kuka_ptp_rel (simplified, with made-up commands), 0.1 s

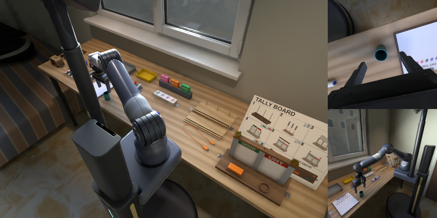R joints -70 73 37 0 70 70, 284 608 876, 0 0 -100, 0 100 0, 85. Torso joints 554. Base. Camera -342 -416 1792, 54 45 -71, 61 -79 -4

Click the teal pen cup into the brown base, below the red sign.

PTP_REL {A1 -0.02, A2 0.28, A3 -0.44, A4 0.00, A5 0.16, A6 0.02}
